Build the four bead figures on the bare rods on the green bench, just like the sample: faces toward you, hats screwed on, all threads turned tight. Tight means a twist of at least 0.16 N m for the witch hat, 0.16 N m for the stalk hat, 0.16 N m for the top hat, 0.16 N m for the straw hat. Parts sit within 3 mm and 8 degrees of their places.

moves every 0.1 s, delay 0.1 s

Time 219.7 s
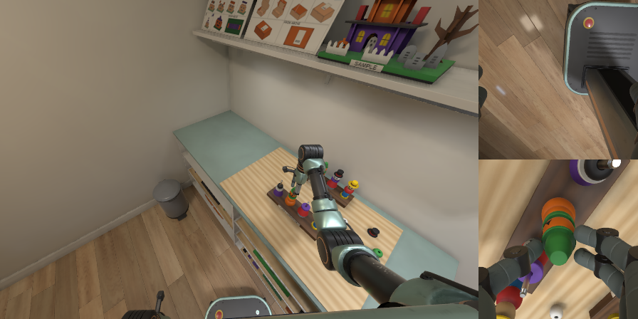C544 R566662364500600499519501598027t500478645i512522647m488522646e567619286 L436702248500600500600500505126t500575645i512426647m488426647e438609176

R501499499500444500500
R501499499500443500500
R500499499500443500500
R500499499500444500500
R500499500500443500500
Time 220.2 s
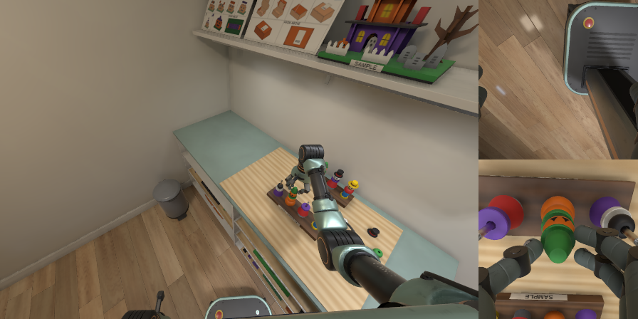C544 R566662364500600500431500573027t500478645i512522647m488522646e567620286 L436702248500600500600500505126t500575645i512426647m488426647e438609176

R500499500500443500500
R500499499500444500500
R500499499500443500500
R500499500500443500500
R500499500500442500500
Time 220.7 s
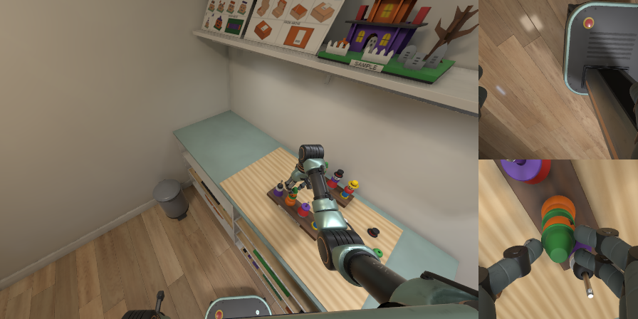C544 R566662364500600500406500466027t500478645i512522647m488522646e567619286 L436702248500600500600500505126t500575645i512426647m488426647e438609176

R499499499500444500500
R499499499500444500500
R499499499500461500500
R500499499500483500500
R500499499
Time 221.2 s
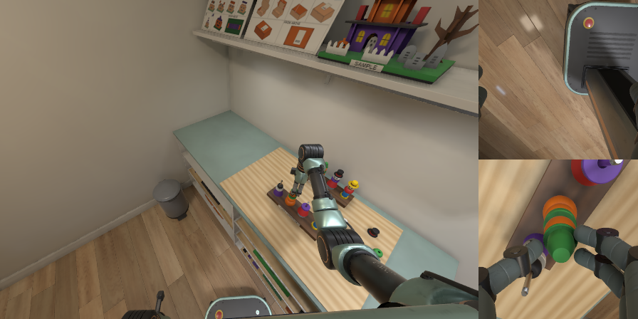C544 R566662365500600500475500403027t500478645i512522647m488522646e567619287 L436702248500600500600500505126t500575645i512426647m488426647e438609176

hold
Rt500501500i500498500m500499500
Rt500505500i500494500m500495500
hold
Rt500505500i500494500m500495500
Rt500504500i500500499m500495500
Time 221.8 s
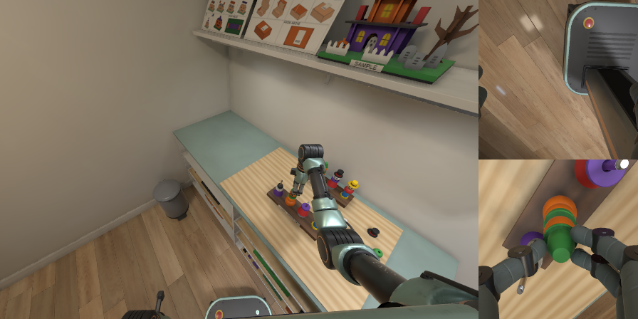C544 R566662365500600500478500403019t500482645i512519647m488518646e567619287 L436702248500600500600500505126t500575645i512426647m488426647e438609176

Rt500504498i500495498m500497499
Rt500510496i500490496m500493497
Rt500512495i500488496m500492497
Ri500488496
R500499499501517500500i500487496m500492498
R500499499501540500500
R501499498500553500500
R501499498500556500500i500489497m500494498
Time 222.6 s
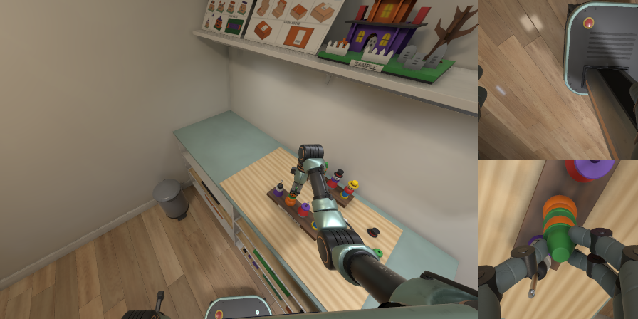C544 R566662365500600500451500413015t500484645i512517647m488514646e567619287 L436702248500600500600500505126t500575645i512426647m488426647e438609176

R500499498500556500500i500490497m500495498
R500499498500557500500t500510496
R499500498500558500500i500491497m500496498
R499500498500557500500
R499499498500558500500
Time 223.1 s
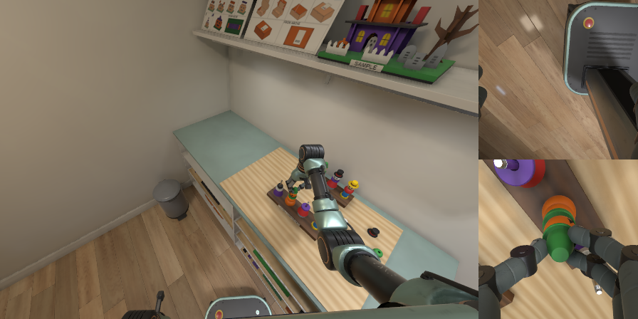C544 R566662364500600500400500499015t500483645i512516647m488514646e567619286 L436702248500600500600500505126t500575645i512426647m488426647e438609176

R498499498500557500500t500513495i500489496m500494498
R498499498500558500500t500515493i500487495m500492497
R498499499500557500500
R498499499500557500500
R497499499501557500500t500515493
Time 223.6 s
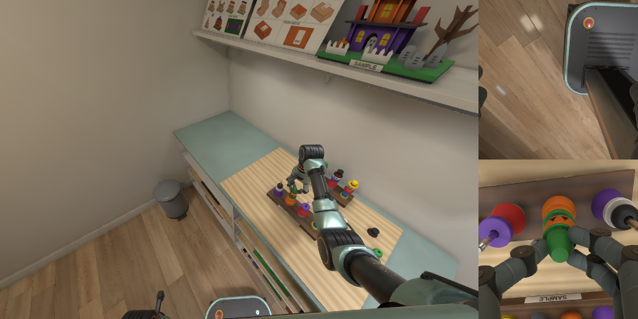C544 R566662364500600500451501587014t500484645i512516647m488514645e567620286 L436702248500600500600500505126t500575645i512426647m488426647e438609176

R497499500501557500500t500516493i500487495m500492497
R497499500500557500500
R498499501500557500500i500486495
R498499501501556500500
R498499501501556500500
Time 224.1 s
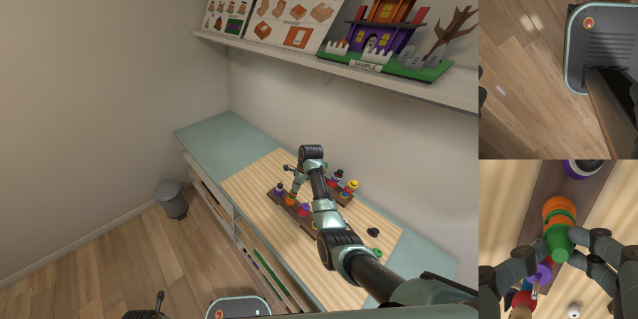C544 R566662364500600499554500584014t500484645i512516647m488514645e567620287 L436702248500600500600500505126t500575645i512426647m488426647e438609177

R498499501501558500500
R499499502500557500500
R499499502500558501500
R499499502501556500500
R500499502501557500500
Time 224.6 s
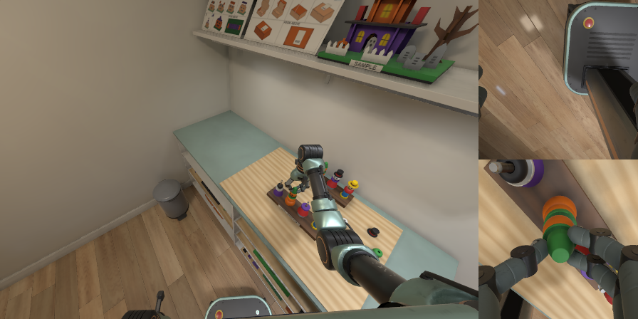C544 R565662364500600499600500495014t500484645i512516647m488514645e567619287 L436702248500600500600500505126t500575645i512426647m488426647e438609177

R500499501501556500500
R500499501500558500500
R501500501500557500500
R501500501500546500500t500511496i500489497m500495499
R501499500500524500500t500512495i500488496m500493498
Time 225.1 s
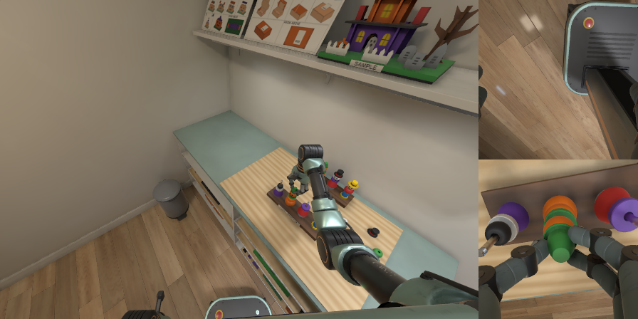C544 R565662365500600500544500410014t500484645i512516647m488514645e567619287 L436702248500600500600500505126t500575645i512426647m488426647e438609176

Rt500514494i500487495m500492497
R500500500501501500500t500512495m500493497
Rt500510496i500489496m500495498
Rt500511496i500488496m500493498
R500500499500499500500t500506498i500493498m500496499
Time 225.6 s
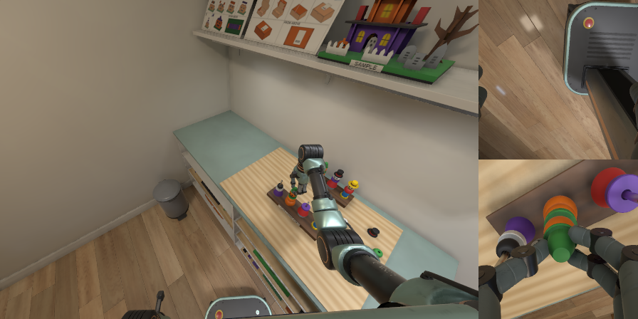C544 R566662365500600500523500403014t500485645i512517647m488515646e567619287 L436702248500600500600500505126t500575645i512426647m488426647e438609176

R500500500500498500500t500501500i500499500m500499500
R500499500500497500500t500499500i500501500m500501500
R500499499500497500500t500498500i500502500m500503500
R500500499500488500500t500496500i500503500m500504500
R500500499500467500500i500503500
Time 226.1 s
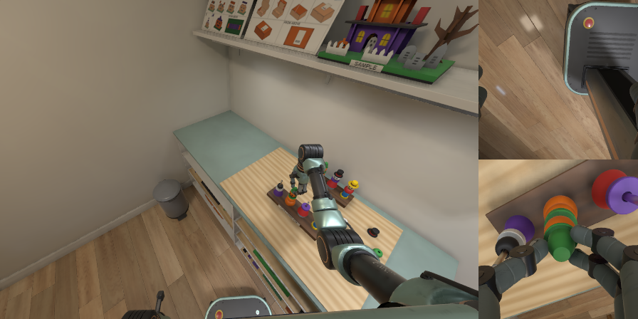C544 R566662365500600500526500404017t500483645i512519647m488516646e567619287 L436702248500600500600500505126t500575645i512426647m488426647e438609176

R500499499500452500500m500503500
R500498499500447500500m500501500
R499499498500446500500
R499499498500445500500t500499500i500501499
R500499498500445500500t500498500i500500499m500501500
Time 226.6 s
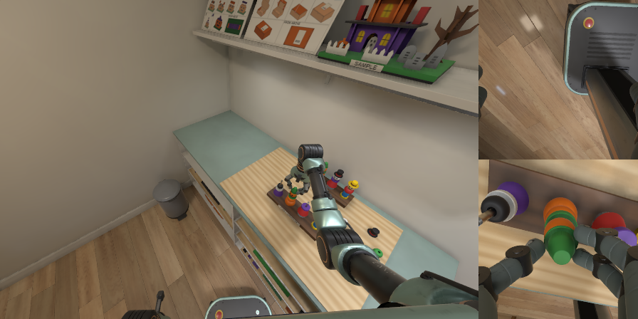C544 R565662365500600500589500454024t500480645i512522647m488520646e567619287 L436702248500600500600500505126t500575645i512426647m488426647e438609176

R500499498500444500500
R500499498500446500500
R500499498500446501500m500501500
R500499498500446501500t500499500
R501499498500445500500
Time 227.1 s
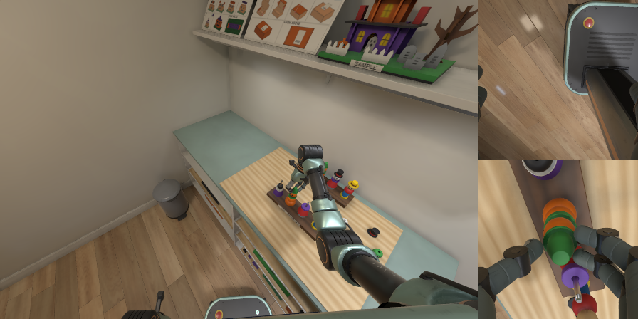C544 R565662364500600500586500551027t500478645i512522647m488521646e567619286 L436702248500600500600500505126t500575645i512426647m488426647e438609176

R501499499500445500500
R501499499500445500500
R500498499501455500500
R500499499500478500500
R500499499500494500500
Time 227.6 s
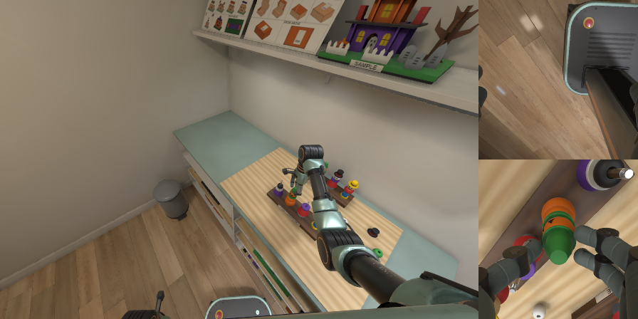C544 R566662364500600500507500600028t500477645i512522647m488522646e567620286 L436702248500600500600500505126t500575645i512426647m488426647e438609176

hold
hold
Rt500504500i500495500m500496500
hold
Rt500504500i500495500m500496500
Rt500504500i500495500m500496500
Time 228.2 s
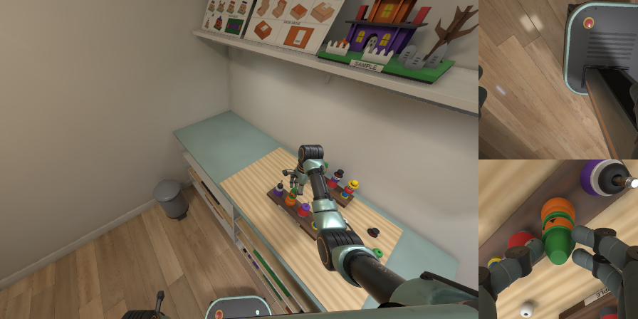C544 R566662364500600500501500600022t500480645i512519647m488519646e567620286 L436702248500600500600500505126t500575645i512426647m488426647e438609176

Rt500499500i500495500m500496500
Ri500495500m500496500
Rt500504499i500498499m500498499
Rt500515495i500491496m500491497
Rt500523491i500485493m500485494
Rt500524489i500483492m500483492
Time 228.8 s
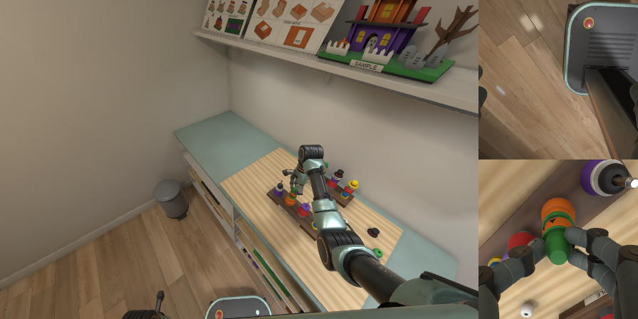C544 R566662364500600500501500600015t500482645i512513646m488515646e567620286 L436702248500600500600500505126t500575645i512426647m488426647e438609176

R500500499500509500500t500523489i500482492m500482492
R500501500500529500500m500481492
R500501500500545500500t500523489
R500501499500550500500i500483493
R500502499500552500500
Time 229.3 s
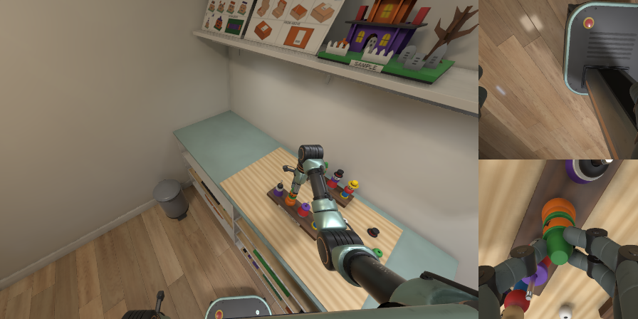C544 R566662364500600500547500588013t500483645i512512646m488515646e567620287 L436702248500600500600500505126t500575645i512426647m488426647e438609177

R499502499500551500500
R499502499500551500500
R499502499500551500500
R499502499500551500500
R499503499500551500500
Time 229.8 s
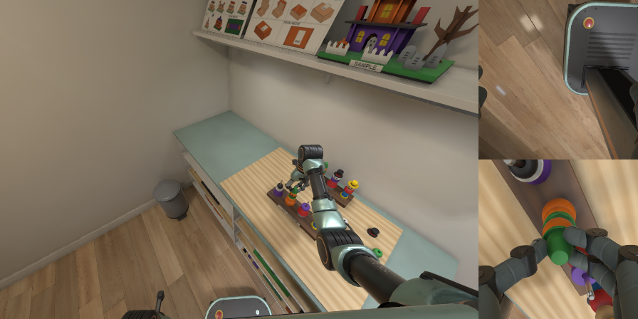C544 R566662364500600500599500514013t500483645i512513646m488515646e567620287 L436702248500600500600500505126t500575645i512426647m488426647e438609176

R499503499500551501500
R499503499500552501500
R499503499499542501500
R498503498499522500500i500486494m500478491
hold
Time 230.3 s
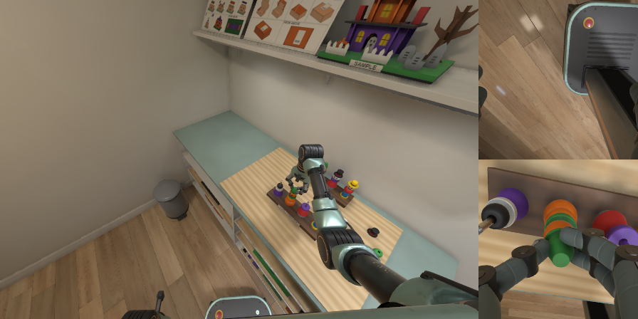C544 R566662365500600500577500436011t500485644i512509645m488517646e567619287 L436702248500600500600500505126t500575645i512426647m488426647e438609176

Rt500520490i500489495m500476490
hold
R497504497500508501500
R498504497500524501500
R498504497499528501500i500492496m500475489
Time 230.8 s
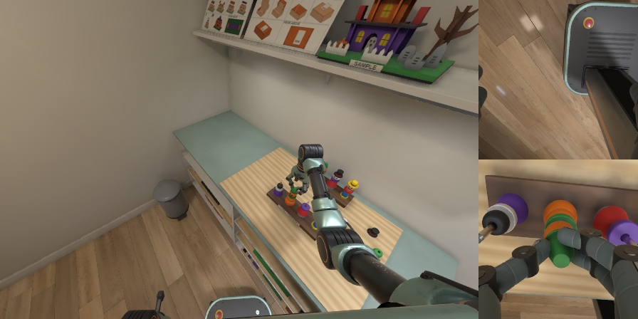C544 R566662365500600501570500428009t500486644i512507644m488518647e567619287 L436702248500600500600500505126t500575645i512426647m488426647e438609176

R497504497499517501500i500495498
hold
Ri500498499m500473488
hold
R496503497t500511496i500499500m500484495
R496501497500499500500t500501500i500499500m500498500
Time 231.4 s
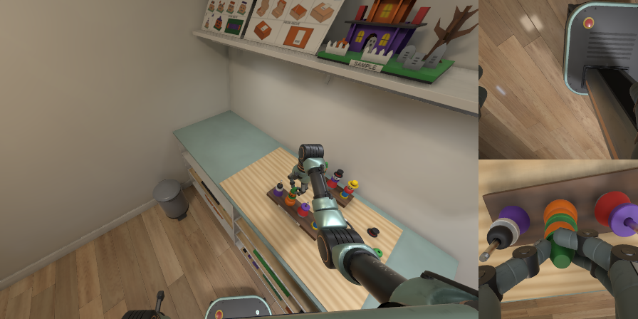C544 R566662365500600500553500415008t500486643i512504643m488518647e567619287 L436702248500600500600500505126t500575645i512426647m488426647e438609176

R496500497500498500500t500499500i500501500m500501500
R496501497500497500500t500498500i500503500m500502500
R497501497500497501500t500496500i500504500m500503500
R498500497500497501500t500492500i500513501m500506499
R498500498500497500500t500491501i500519503m500506499
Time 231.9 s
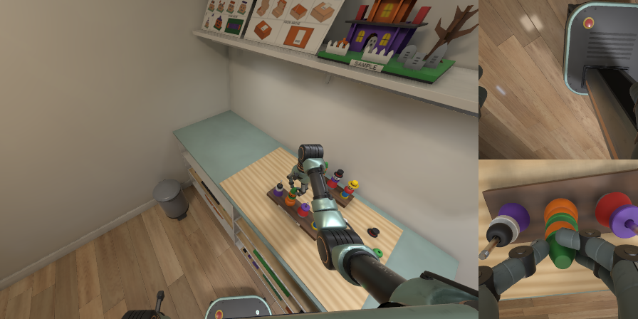C544 R566662365500600500556500417013t500483644i512506643m488522647e567619287 L436702248500600500600500505126t500575645i512426647m488426647e438609176

R498500498499497500500t500494501i500522503m500502499
R498500498500487500500t500497501i500517502m500499500
R499500498500466500500i500506501
R500500498500450500500i500498501
R501500498500445500500i500495500
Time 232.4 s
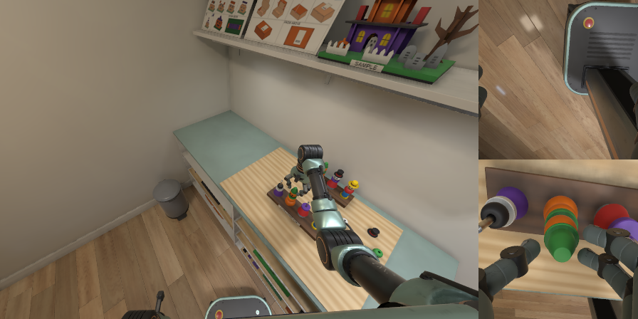C544 R565662364500600500582500442035t500475645i512529646m488525646e567619287 L436702248500600500600500505126t500575645i512426647m488426647e438609176

R501500498500444500500i500496500
R500500498500445500500
R500499499500454500500
R500499499500476500500
hold
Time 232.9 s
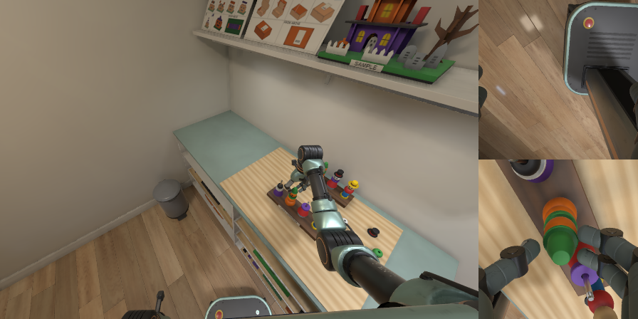C544 R565662364500600500595500530033t500475645i512525646m488525646e567620286 L436702248500600500600500505126t500575645i512426647m488426647e438609176

hold
R501499498500500500500t500503500i500497500m500497500
R501499497t500504500i500495500m500495500
Rt500504500
R500499498t500504500i500495500m500495500
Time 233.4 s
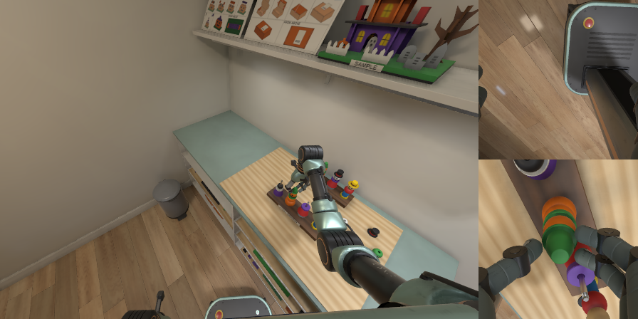C544 R566662363500600500595500532027t500478645i512522646m488522647e567620286 L436702248500600500600500505126t500575645i512426647m488426647e438609176

Rt500504500i500495500m500495500
Rt500504500i500495500m500495500
Rt500504500i500501500m500495500
R500499499500502500500t500499500i500499500m500499500
R500500499500514500500t500508497i500492498m500493498
